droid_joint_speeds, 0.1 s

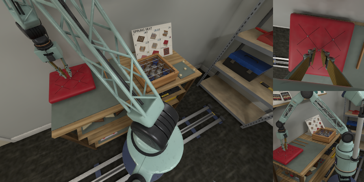R joints 4 38 103 0 39 28, 796 -55 105, 0 0 -100, -53 -85 0, 26. Torso joints 108. Base. Head -58 54. Camera 19 148 687, 31 -50 -81, -85 -53 0

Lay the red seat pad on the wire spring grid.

[0.01, 0.03, 0.00, 0.00, -0.03, -0.01, 0.85, 0.000, 0.000, 0.000, 0.00, 0.00, 0.00]
